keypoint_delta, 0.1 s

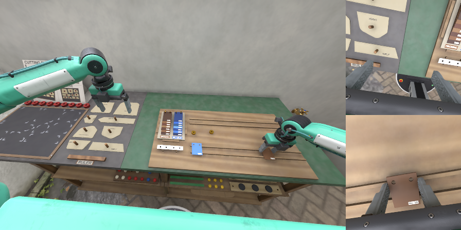R 496 598 314, 0 100 0, 100 0 -7, 53. L -251 376 394, 0 100 0, 100 0 -7, 110. Base. Camera 1450, 0 72 69, 100 0 0

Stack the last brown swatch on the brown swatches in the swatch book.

R500498500512500499490500501 L500500500 B500500500
